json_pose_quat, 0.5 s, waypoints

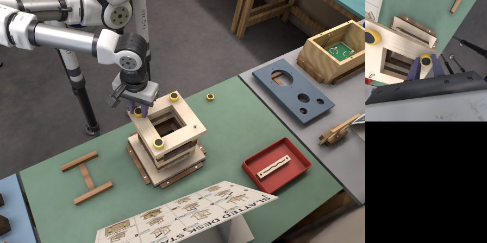R 543 -72 204, 0 0 -100, -78 -62 0, 28. Base. Camera 980 -242 841, -45 34 -83, 53 84 6
{"arm": {"position": [0.543, -0.072, 0.204], "rotation": [0.000, -0.900, 0.436, 0.000], "gripper": 0.028}, "base": [0.000, 0.000, 0.000]}

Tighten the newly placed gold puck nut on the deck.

{"arm": {"position": [0.543, -0.071, 0.204], "rotation": [0.001, -0.892, 0.452, 0.000], "gripper": 0.042}}
